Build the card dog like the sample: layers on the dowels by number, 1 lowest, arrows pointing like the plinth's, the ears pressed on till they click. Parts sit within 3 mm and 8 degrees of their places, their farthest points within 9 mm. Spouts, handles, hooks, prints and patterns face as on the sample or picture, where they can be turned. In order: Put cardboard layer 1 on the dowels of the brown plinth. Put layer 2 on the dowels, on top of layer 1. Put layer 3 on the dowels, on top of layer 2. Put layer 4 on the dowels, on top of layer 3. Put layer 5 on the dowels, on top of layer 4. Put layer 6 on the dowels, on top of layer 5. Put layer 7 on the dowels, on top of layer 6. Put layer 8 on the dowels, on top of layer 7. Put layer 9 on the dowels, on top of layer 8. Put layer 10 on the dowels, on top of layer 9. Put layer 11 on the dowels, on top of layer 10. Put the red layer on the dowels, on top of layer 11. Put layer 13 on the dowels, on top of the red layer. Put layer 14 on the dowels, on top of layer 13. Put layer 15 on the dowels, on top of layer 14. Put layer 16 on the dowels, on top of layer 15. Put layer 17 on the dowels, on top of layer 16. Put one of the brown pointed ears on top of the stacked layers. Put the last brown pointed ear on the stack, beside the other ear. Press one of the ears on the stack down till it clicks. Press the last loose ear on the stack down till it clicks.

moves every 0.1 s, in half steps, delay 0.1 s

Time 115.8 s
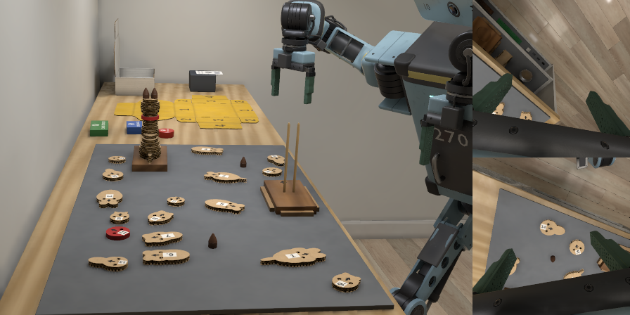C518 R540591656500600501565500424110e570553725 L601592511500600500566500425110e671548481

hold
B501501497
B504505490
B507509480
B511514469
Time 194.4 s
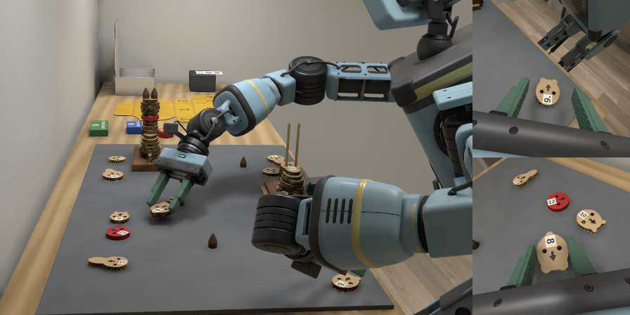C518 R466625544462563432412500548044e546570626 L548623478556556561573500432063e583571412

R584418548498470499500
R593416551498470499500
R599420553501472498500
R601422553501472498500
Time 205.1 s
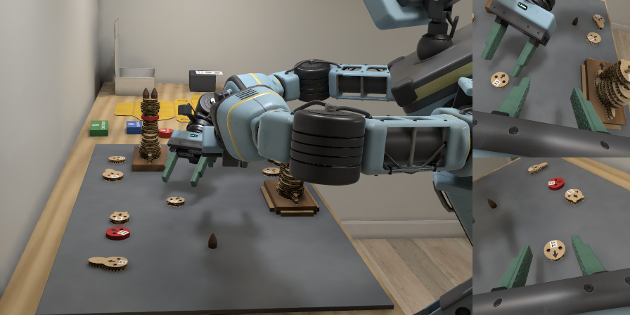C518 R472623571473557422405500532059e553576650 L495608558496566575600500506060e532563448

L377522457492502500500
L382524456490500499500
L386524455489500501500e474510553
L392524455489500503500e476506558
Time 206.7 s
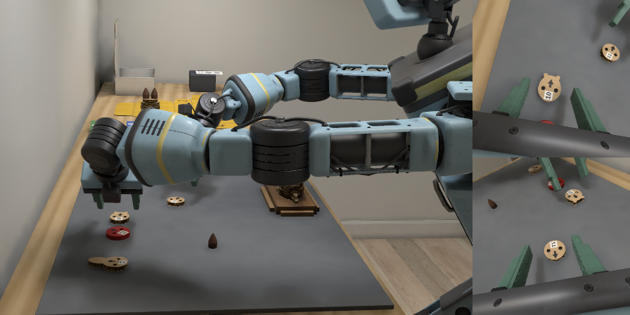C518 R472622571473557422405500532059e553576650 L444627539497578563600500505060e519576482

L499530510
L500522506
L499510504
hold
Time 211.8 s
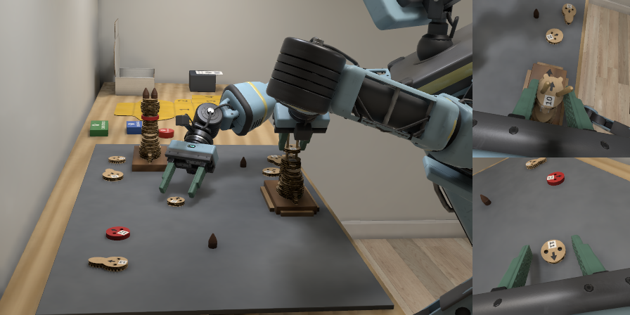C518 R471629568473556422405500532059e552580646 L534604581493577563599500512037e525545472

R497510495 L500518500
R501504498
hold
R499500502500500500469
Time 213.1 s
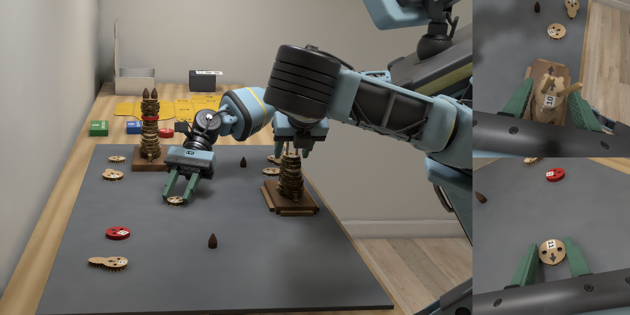C518 R470631567473556422405500532038e551582644 L534607580493578562599499513056e525547473

R530444505500490500500 L485476445492494500500e523478453
R553428510500484500500 L462488424486484498500e529480440
R575414514498478499500 L433508409480476496500e527498439
R593410516498474499500 L408526403476468495510e521512444
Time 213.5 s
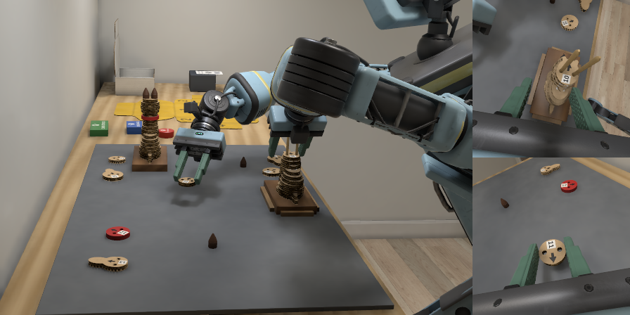C518 R479618568479556420403500525038e553575651 L528603567488582556598500521056e529543463

R602408516498476499500 L392532407483464495500e519518451
R607408513500478500500 L384532415490464497500e517520457
R609412512500480500500 L379528424498464499500e513526464
R611418513501480498500 L375524431503462503500e511524472
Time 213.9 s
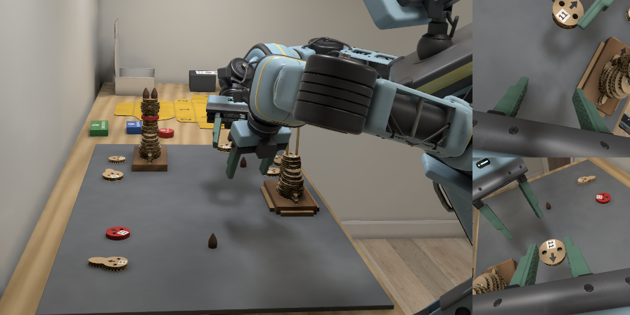C518 R501598571493556417400499508038e562563665 L505610548479588542589500545066e533547452

R616426518501480498500 L369520436507460506500
R616438522501480498500e556466548 L368520437508460509500
R602456522500482500500 L368518439509458511500
R582476520500486500500 L367518441511458514500
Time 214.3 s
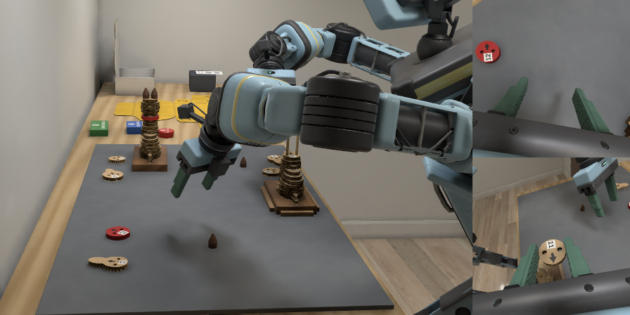C518 R525584575504556417400500495038e574554676 L477615533463585538572500569066e535552447

R552500516501490498500 L374520446509460513500
R527512508499494498500 L389522454507464512500e484518520
R511512503 L421526472505476510500e482512524
R504504501500498500500 L455526491505488506500
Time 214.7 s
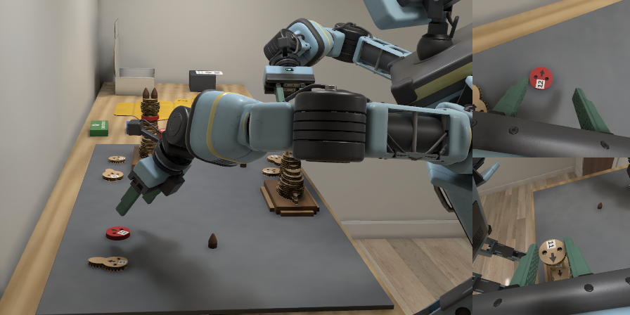C518 R535584578510556418401500489038e580554681 L452620521447579530550501586066e532557449

L479514500501494502500
L496506501499498502500
L499500502
hold
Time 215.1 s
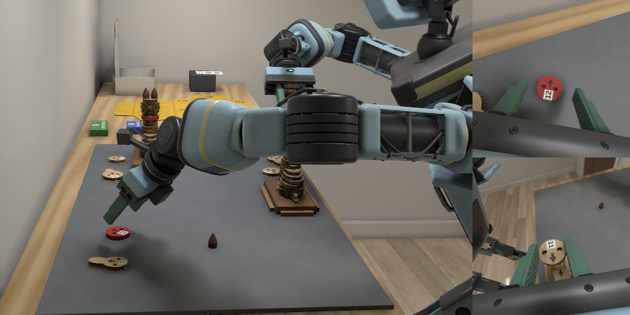C518 R535584578510556418401500488038e580554681 L448623521445578529547501588066e530559452

R500502500
R498508499
R500514500
R500516500
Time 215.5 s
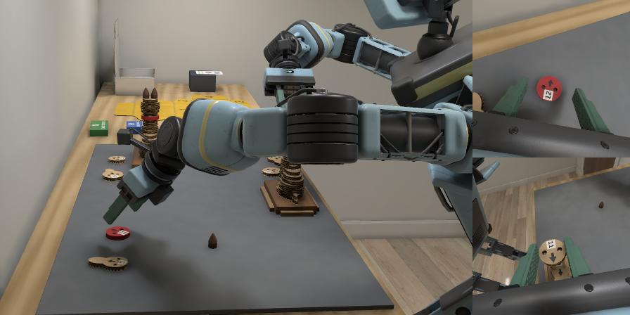C518 R535585578510556418401500488038e580554681 L448623521444578529547501588066e530559452

R500516500
hold
R500504500
hold
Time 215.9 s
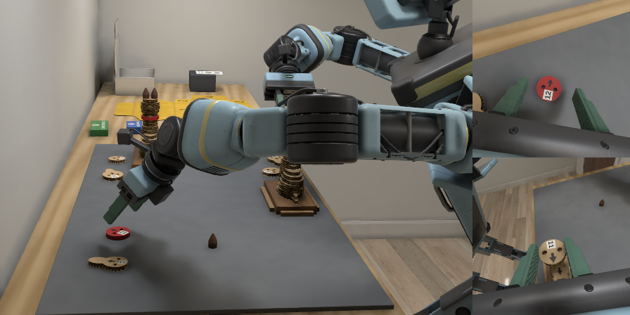C518 R535587578510556418401500488038e580556682 L448623521444578529547501588066e530559452

hold
R500516500
R500532500 L500502500
R500550500 L495514503
R500562500e496522501 L490530505
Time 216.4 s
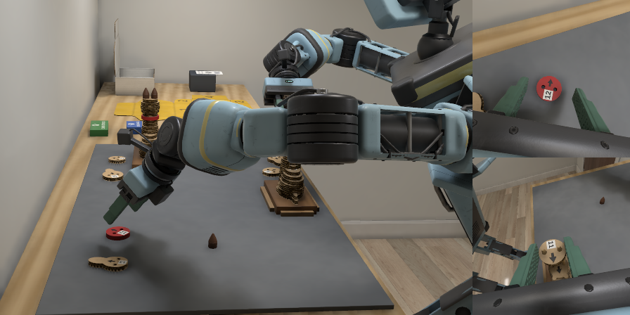C518 R535591578510556418401500488038e579558682 L448623521444578529547501588066e530559452

R500560500 L488538507
R501552498 L489536507
R500538500 L490528505
R500528500 L493520504
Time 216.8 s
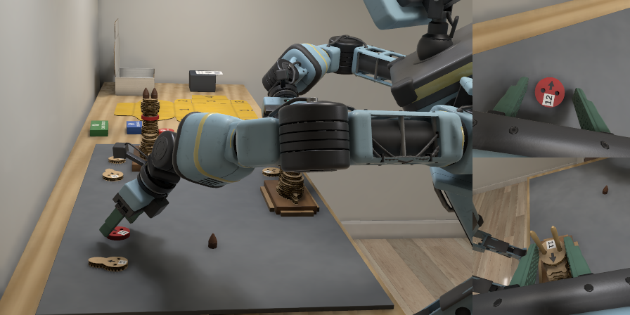C518 R535602578510556418401500488038e579562682 L446631522445578529547501588066e528563455

L496510501
R500508500
hold
L500500500500500500469
hold
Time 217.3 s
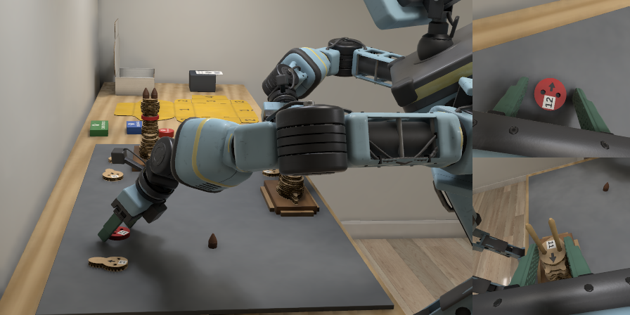C518 R535604578510556418401500488038e578564682 L445632522444578529547501588066e527564456

hold
hold
hold
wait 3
R500504500502500501519
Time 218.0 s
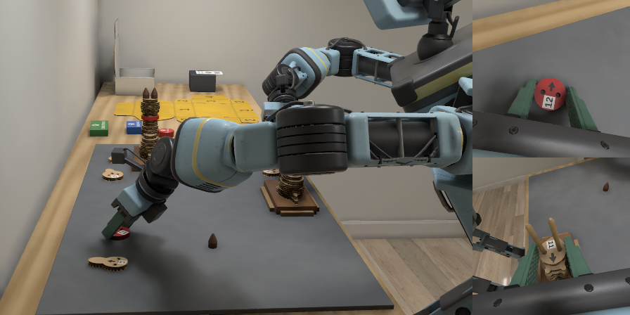C518 R535604578510556418401500488038e578564682 L445632522444578529547501588044e527564456

R499500502 L499498502
R498492512502502501500 L503486503
R496486528502508501500 L512468508500504500500
R492492548511524499500 L534454525500510500500
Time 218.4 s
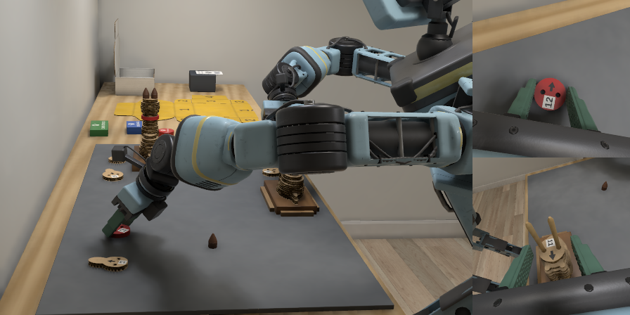C518 R535603580509557418401500490057e579564682 L445630523444578529547501588044e527564456

R487500563521542500500e556448527 L560446543500518500500e513466485
R486508567525554499500e562432523 L584440561500524500500e515458484
R487514563526560495500e556430515 L598436569501528498500
R488516559523560492500e543452509 L601436572501530498500
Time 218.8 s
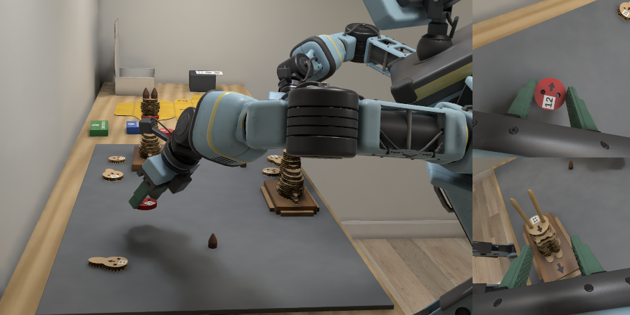C518 R532604593484568429403500522057e590554688 L460618533449578537560501580044e530557453

R489516557522558490511e533478510 L603436573500532500500
R492514554518558489500e522496509 L605436573500532500500
R494514555516560488500e512514508 L606436572500532500500
R494512555514562488500e507522511 L606436572502534501500
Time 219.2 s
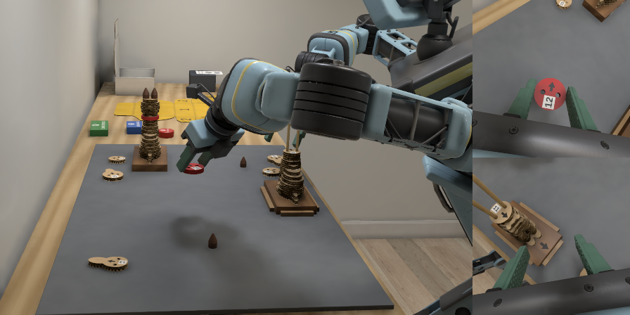C518 R530607605463579452421500562068e598548690 L482604549459577548577501564044e532549452

R493514557510564486500 L608440570502534499500
R495514559508568488500 L610444571501534498500
R500514563508570486500 L613446569500536500500
R502514563505574485500 L613452568500538500500e496466543
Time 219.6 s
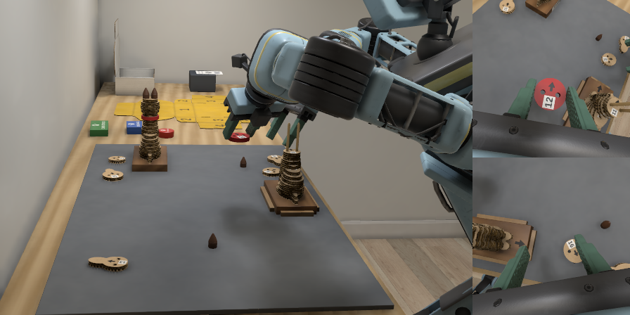C518 R529610618454586479459500591068e599551691 L506591565472577557590500543044e533542457

R502514561502576486500e487504496 L612458565500536500500e496466547
R503514559502576488500 L596470556499532498500e494472546
R505514560500576487500 L577484542499526498500e492486539
R505512560497576489500 L550500528500518500500e492496527
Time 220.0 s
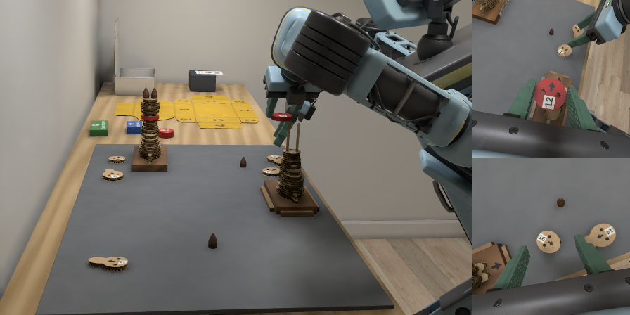C518 R530613631459591506515500599068e597551690 L528582578488578562598500519044e532535466

R507514559497576491500 L527514514500510500500
R508516557496576493500 L510510507
R508516557496576493500
R509518555495574494500 L500500500
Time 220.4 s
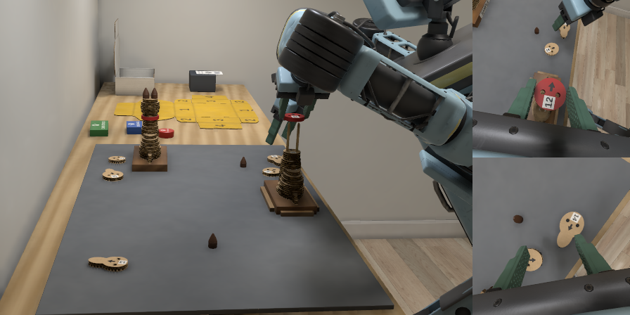C518 R532616644474594523566500575068e595551689 L533584581492578562599500512044e530534471

R508520548495568496500
R504524535497548497500
R502526521498526499500e496508499
R501518511
